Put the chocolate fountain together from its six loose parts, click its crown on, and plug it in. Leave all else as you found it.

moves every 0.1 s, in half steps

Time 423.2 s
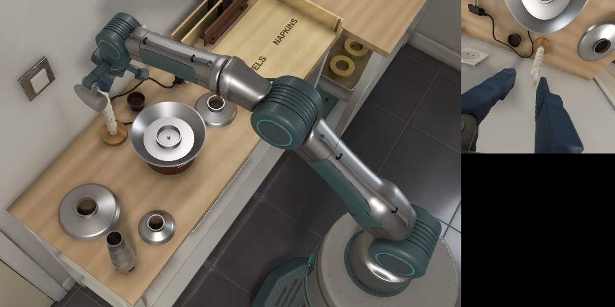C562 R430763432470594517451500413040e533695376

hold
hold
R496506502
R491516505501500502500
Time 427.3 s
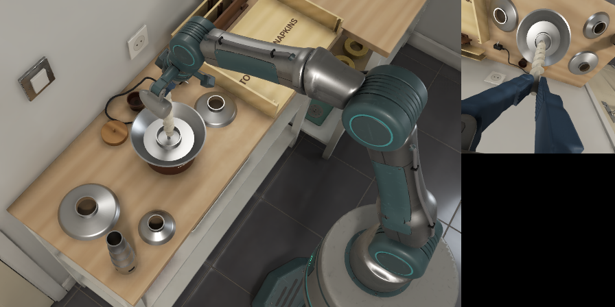C562 R467748422468593520448500415010e566664361

R503496498
hold
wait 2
R499498498
hold
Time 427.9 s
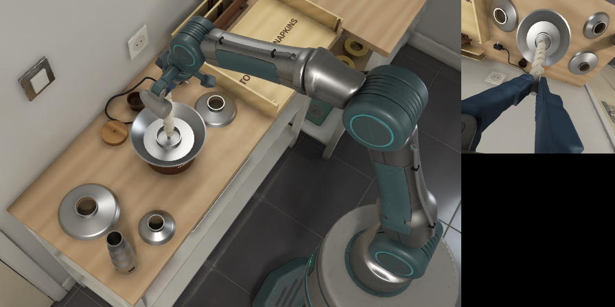C562 R467748422468593520448500415010e566664361

R498502497
R498504497
R500508496
R501512497
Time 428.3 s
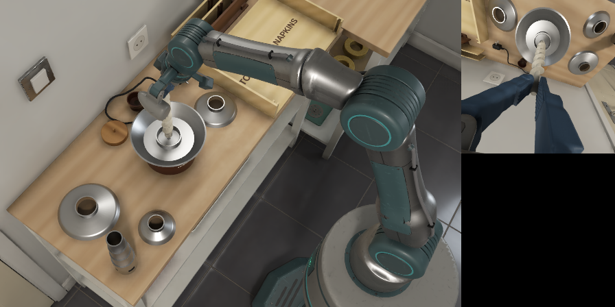C562 R466750422468593520448500415010e566664361

R502514499
R503514498
R503514498
R502512499
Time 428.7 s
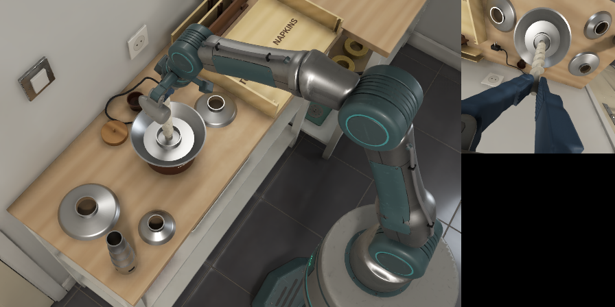C562 R467753422468593520448500415010e565665361

R502508499
R502504499
hold
R503500498
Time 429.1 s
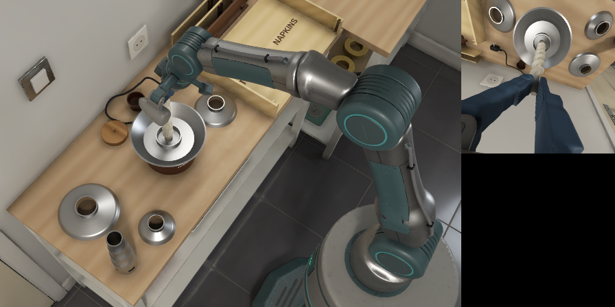C562 R466755422468593520448500415010e564665362

hold
hold
R502500499500500500540
R502500499500500500540
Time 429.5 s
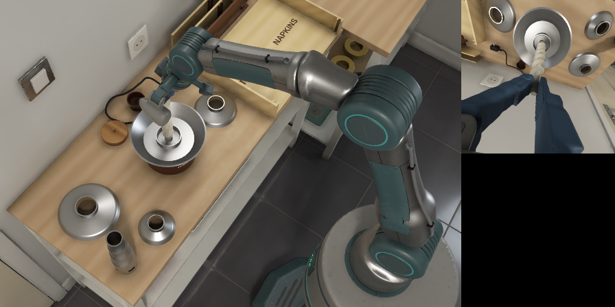C562 R467755422468593520448500415011e565665362

R502500499500500500540
R502498499500500500533
hold
hold
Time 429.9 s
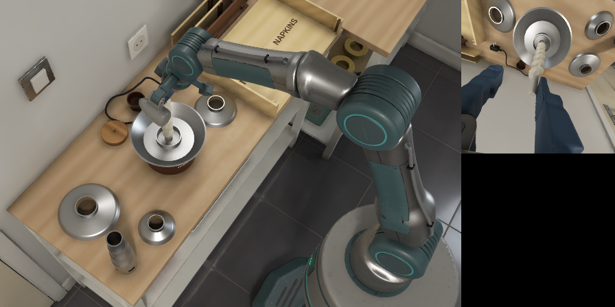C562 R466755422468593520448500415061e564665362

R502496499
R502492499
R501486497
R501470495
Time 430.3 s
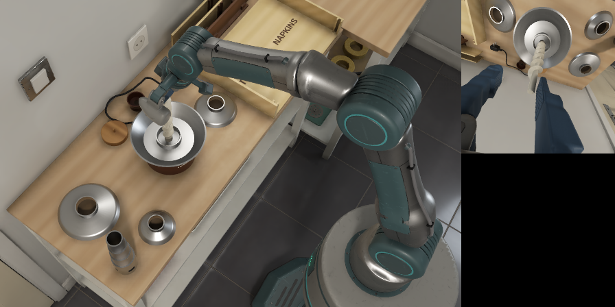C562 R466754422468593520448500415061e565665362

R500452493
R500442484500498500500
R499444468500494500500
R497462444500488500500
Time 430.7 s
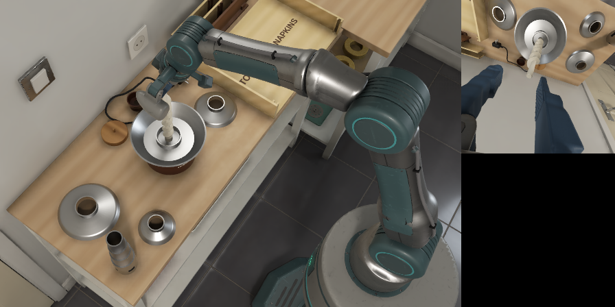C562 R466744418468593519449500414061e567663359

R493486423500484500500
R492510409499482498500
R490526404499478498500
R491534403500476500500
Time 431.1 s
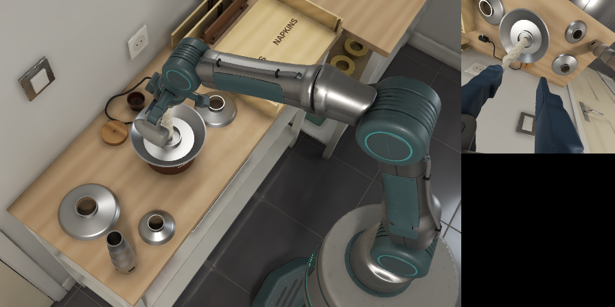C562 R464745400466593515461501408061e570661353

R491538402500474500500
R489540404499474498500
R488540405498474499500
R487540406498472499500
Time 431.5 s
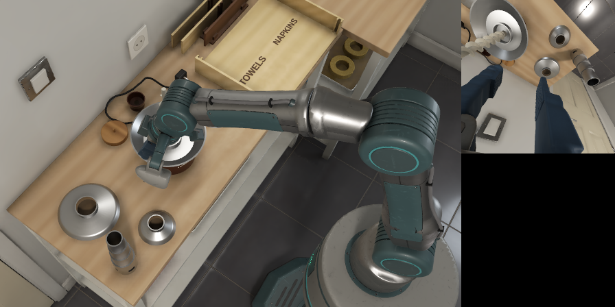C562 R461754380465593509480501402061e569661348

R487540405498472498500
R484538405498470500500
R485538405498470500500
R485538404498468500500
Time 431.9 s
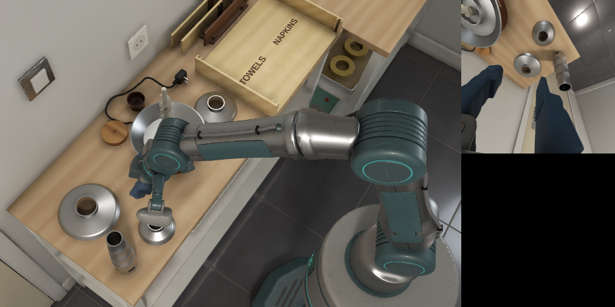C562 R457763359465594501501501400061e565662344

R482538406498468498500
R481538414498470498500
R483536423498472500500
R487528442500478500500
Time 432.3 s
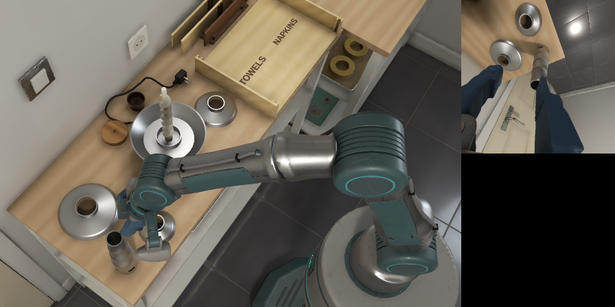C562 R452772340467594493524501403061e557665340

R491518463500484500500
R497508482
R501502496497498501500
hold
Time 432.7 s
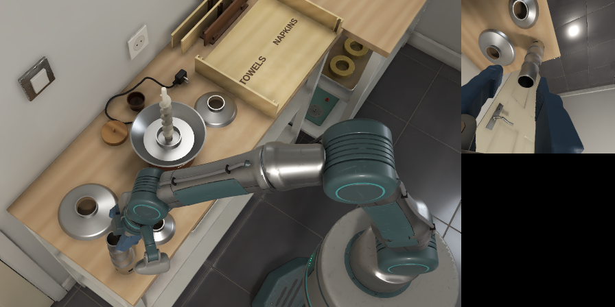C562 R451775335468594490531501405061e555667338

hold
hold
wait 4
R499506502
R496518501
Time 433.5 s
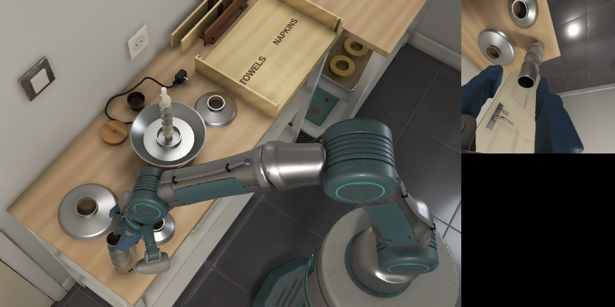C562 R450775335467594490531500405061e554667339

R490530499
R488536498
R488536498
R490530497
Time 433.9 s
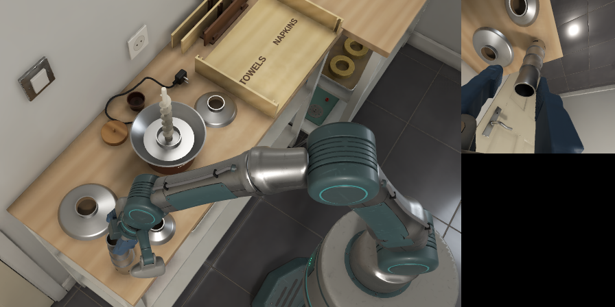C562 R447783335468594490531500405061e549671339

R496520499
R500510500
hold
R502498501
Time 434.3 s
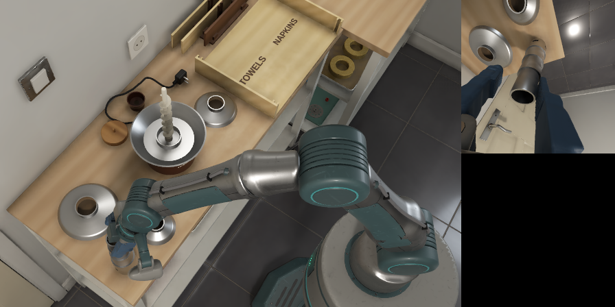C562 R446787334468594490531500405061e546672339

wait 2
R502496501500500500460
R502496501500500500460
R504498501500500500460
R504498501500500500460
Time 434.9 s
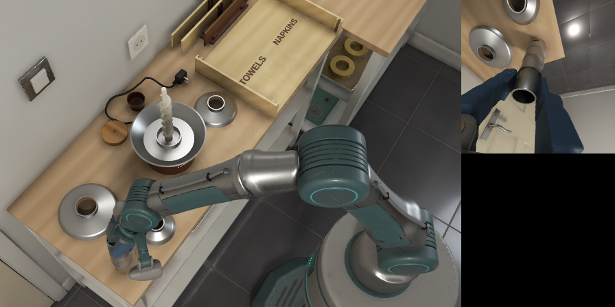C562 R446786334468594490531500405038e546672339

R504498501500500500490
R504498501500500500490
R504492501500500500490
R502486501
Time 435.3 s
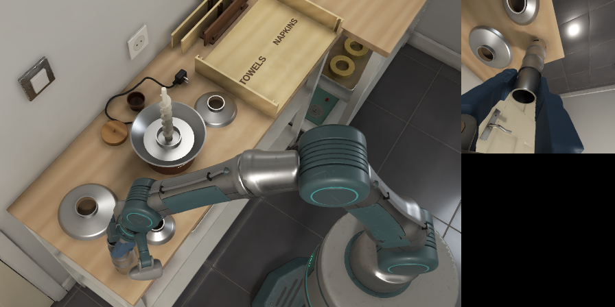C562 R446786334468594489531500405038e546672339

R503466503
R505446510
R509426524
R512416542
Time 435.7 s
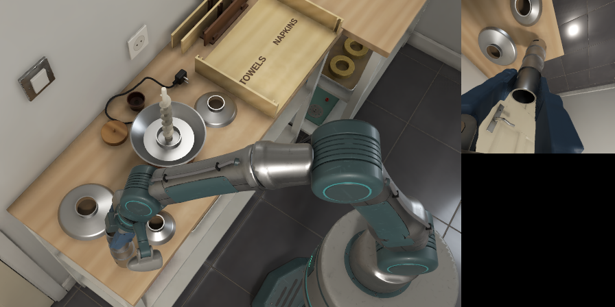C562 R447775338468594489531500405038e551669339

R515414557
R518416567
R519418571
R518416573
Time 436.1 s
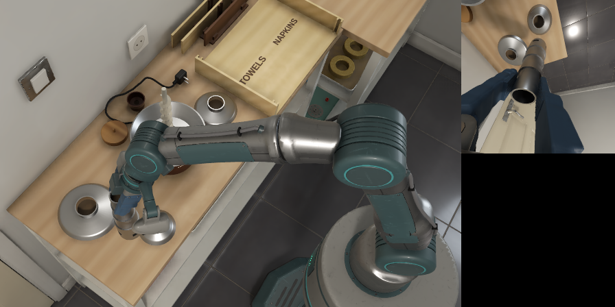C562 R451757352468594489531500405038e559665344

R518418573
R520418574
R520418574
R517418575
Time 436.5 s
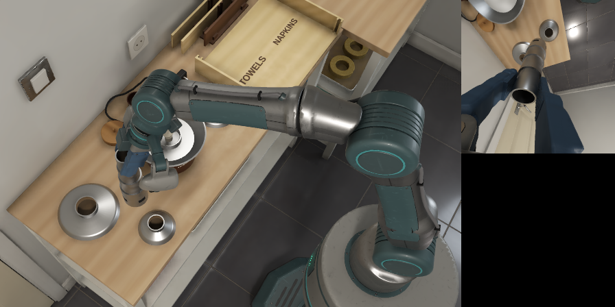C562 R454740368468594489531499405038e565662348

R517418575
R518420573
R520420574
R520420574
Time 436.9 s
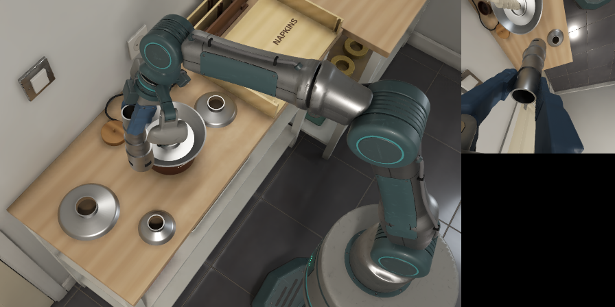C562 R458724384468594489531500405038e566662353

R518418573
R518418573
R517420571
R516426566501500503500
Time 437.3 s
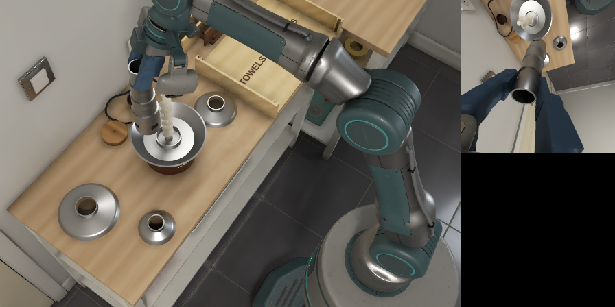C562 R462707399468594489531499405038e564665360

R513438555
R512454540
R510470522
R506486508
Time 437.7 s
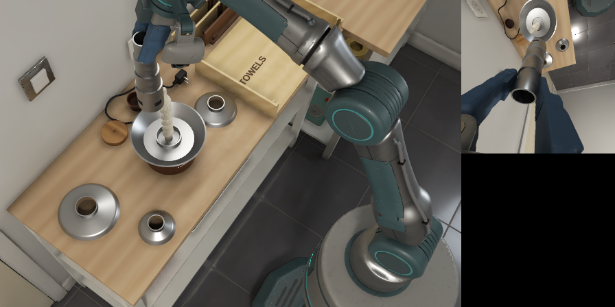C562 R464699407468594490531500405038e561668365

hold
hold
hold
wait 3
R502496494
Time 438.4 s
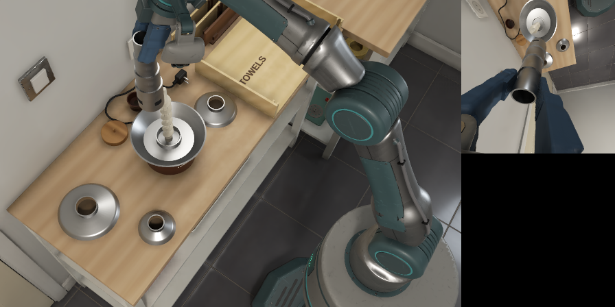C562 R464699407467594490530500405038e561668365

hold
hold
hold
R506496506
R510496514
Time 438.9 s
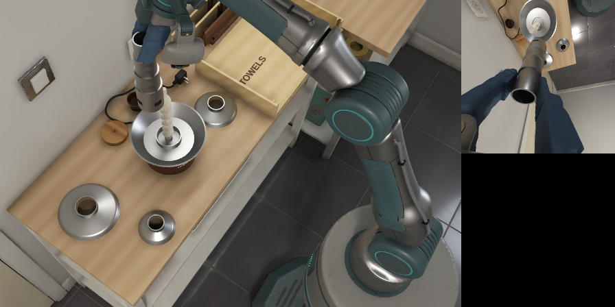C562 R464699407468594490531500405038e561668365

R517496525
R523498533
R524500535
R522504535
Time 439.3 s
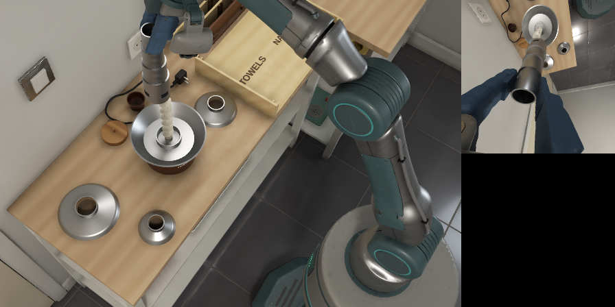C562 R467700414467594490530500405038e562668368

R517510525
R512516515
R509522505
R504526501
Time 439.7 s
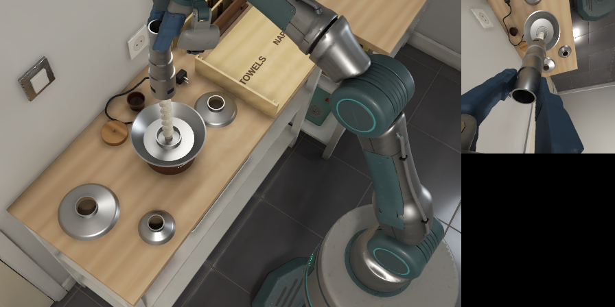C562 R470704418467594490531500405038e564668369

R503526497
R503524497
R503516497
R503510499
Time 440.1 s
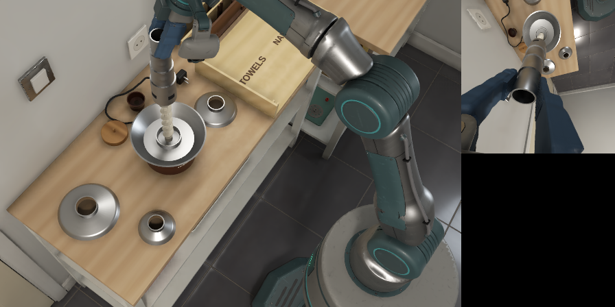C562 R470710418467594490531500405038e565667368

hold
hold
R503496497
hold
